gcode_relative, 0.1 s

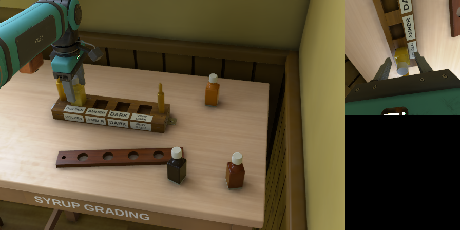R 635 40 77, 0 0 -100, -100 0 0, 62. Camera -159 -390 761, 72 15 -67, 19 -98 -1

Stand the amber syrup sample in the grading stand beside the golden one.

G91 G1 X3.8 Y-13.3 Z9.9 A0.0 B0.1 C-0.5 S62.4
